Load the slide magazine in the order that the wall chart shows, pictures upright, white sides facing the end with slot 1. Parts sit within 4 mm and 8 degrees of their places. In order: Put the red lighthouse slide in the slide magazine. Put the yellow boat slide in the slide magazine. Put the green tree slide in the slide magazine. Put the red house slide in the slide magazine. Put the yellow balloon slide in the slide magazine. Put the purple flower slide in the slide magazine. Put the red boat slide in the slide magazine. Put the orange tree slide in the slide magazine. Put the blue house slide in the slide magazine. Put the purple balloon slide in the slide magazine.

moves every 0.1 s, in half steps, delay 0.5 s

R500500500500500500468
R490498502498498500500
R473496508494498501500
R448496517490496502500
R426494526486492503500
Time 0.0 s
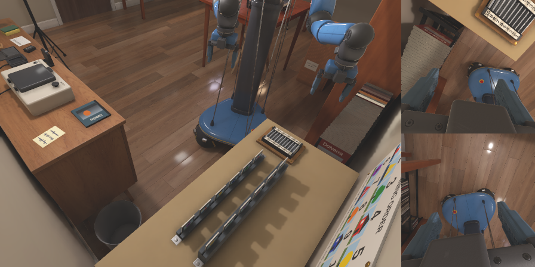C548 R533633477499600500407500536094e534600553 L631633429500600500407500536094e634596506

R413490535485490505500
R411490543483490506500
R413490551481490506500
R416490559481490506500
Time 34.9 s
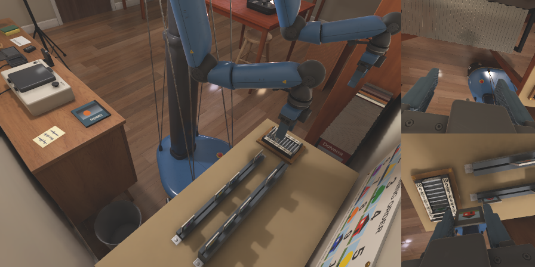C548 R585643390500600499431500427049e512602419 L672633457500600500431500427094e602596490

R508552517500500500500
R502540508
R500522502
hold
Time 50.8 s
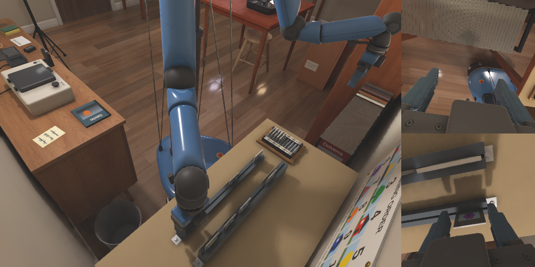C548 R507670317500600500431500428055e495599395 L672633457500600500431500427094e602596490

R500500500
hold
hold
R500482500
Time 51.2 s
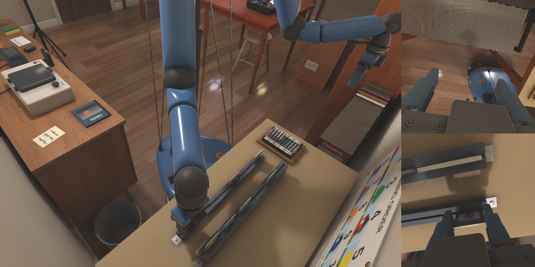C548 R507670317500600500432500427049e495599395 L671633457500600500431500427094e602596490

R500462502
R503444504
R508434509
R523438522
R538454537
R554474552
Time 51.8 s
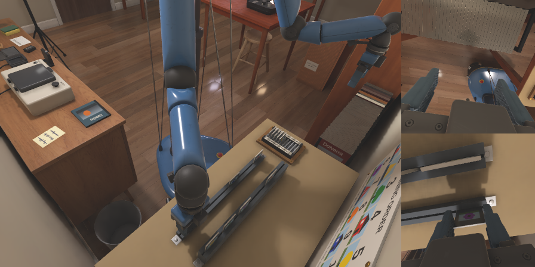C548 R507668317500600500432500427049e495599395 L671633457500600500431500427094e602596490

R568488563
R577496574
R580500577
R580502577
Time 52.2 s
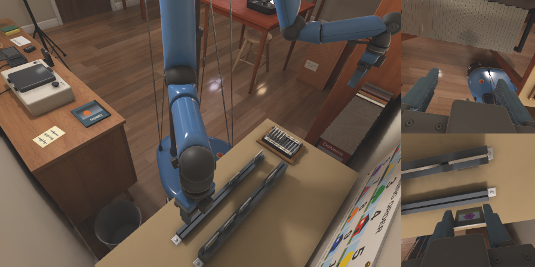C548 R512654322500600500431500427049e496601400 L671633457500600500431500427094e602596490

R580500577
R579500575
R579500575
R580500577
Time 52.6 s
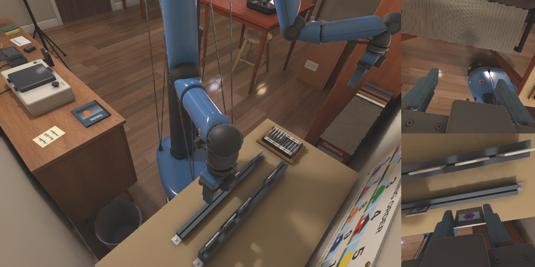C548 R526652335500600500431500427049e497603408 L672633457500600500431500427094e602596490

R582500577
R581500575
R581500575
R582500577
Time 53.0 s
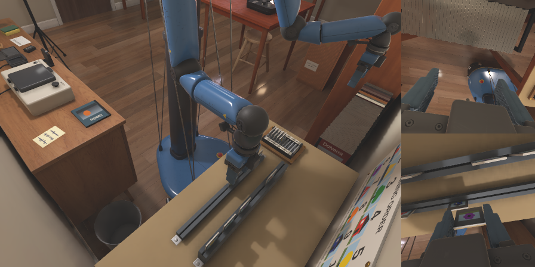C548 R543652351500600500431499427049e498604416 L671633457500600500431500427094e602596490

R582500577
R581500575
R581500575502500500500
R584500576
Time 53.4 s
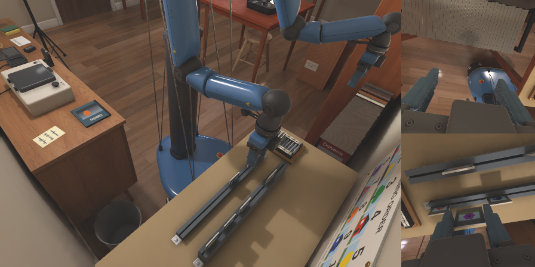C548 R563652370500600499431499427049e501605420 L671633457500600500431500427094e602596490

R581502575
R574510568
R566520560
R543526540
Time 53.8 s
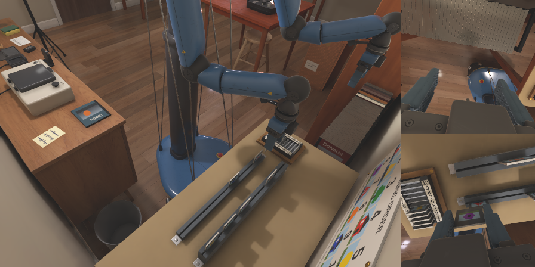C548 R580652387500600500431499427049e508603421 L671633457500600500431500427094e602596490

R521528520
R508518507
hold
hold
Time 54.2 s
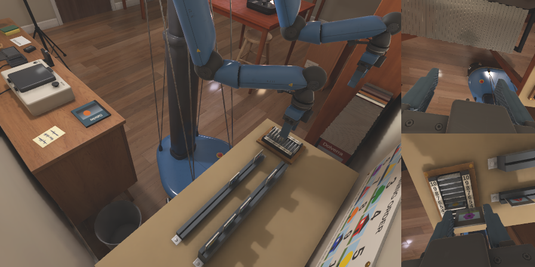C548 R595654401500600500431499427049e516601421 L672633457500600500431500427094e602596490

hold
R500516500
R500534500
R500538500
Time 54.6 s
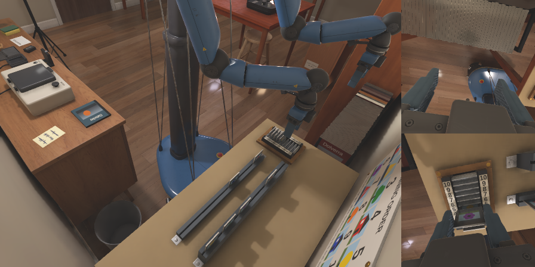C548 R599659405500600500431500427049e521600422 L672633457500600500431500427094e602596490

R500532498
R500528498
R500528500
R500524502
